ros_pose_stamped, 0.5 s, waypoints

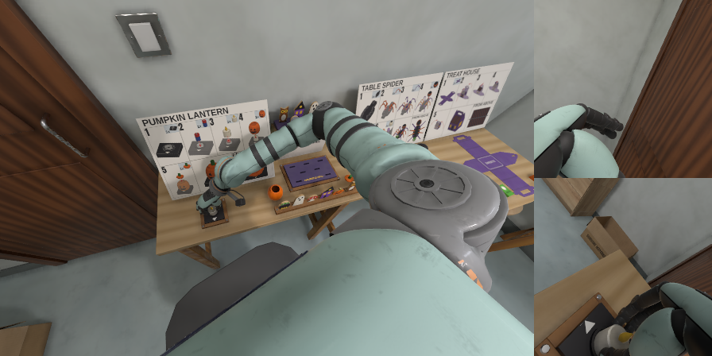R 381 -20 39, 2 -1 -100, 19 98 0, 21, tips 13 22 104, 18 55 105, 3 55 105. L 333 322 615, 92 -8 -39, -9 -100 0, 81, tips 13 10 103, 18 -89 104, 3 -89 105. Base. Head -32 54. Camera 83 -37 630, 44 -31 -84, -53 -85 3
right_pose: {position: {x: 0.3813, y: -0.0196, z: 0.0392}, orientation: {x: 0.097, y: 0.995, z: -0.003, w: 0.011}}
right_gripper: {position: 0.0210}
right_thumb: {thumb_x: 0.0134, thumb_y: 0.0216, thumb_z: 0.1038}
right_index: {index_x: 0.0177, index_y: 0.0555, index_z: 0.1048}
right_middle: {middle_x: 0.0029, middle_y: 0.0550, middle_z: 0.1052}
left_pose: {position: {x: 0.3328, y: 0.3218, z: 0.6151}, orientation: {x: 0.832, y: -0.035, z: 0.553, w: 0.026}}
left_gripper: {position: 0.0806}
left_thumb: {thumb_x: 0.0127, thumb_y: 0.0103, thumb_z: 0.1033}
left_index: {index_x: 0.0178, index_y: -0.0890, index_z: 0.1043}
left_middle: {middle_x: 0.0034, middle_y: -0.0895, middle_z: 0.1053}
base: {forward: 0.0000, left: 0.0000, turn_left: 0.000}
head: {pan: -0.560, tilt: 0.948}

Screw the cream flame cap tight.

right_pose: {position: {x: 0.3837, y: -0.0189, z: 0.0387}, orientation: {x: 0.562, y: 0.827, z: 0.011, w: 0.013}}
right_gripper: {position: 0.0063}
right_thumb: {thumb_x: 0.0138, thumb_y: 0.0415, thumb_z: 0.0978}
right_index: {index_x: 0.0170, index_y: 0.0429, index_z: 0.1009}
right_middle: {middle_x: 0.0036, middle_y: 0.0467, middle_z: 0.1022}
left_pose: {position: {x: 0.3322, y: 0.3207, z: 0.6155}, orientation: {x: 0.832, y: -0.035, z: 0.554, w: 0.025}}
base: {forward: 0.0001, left: 0.0001, turn_left: 0.000}
head: {pan: -0.558, tilt: 0.947}
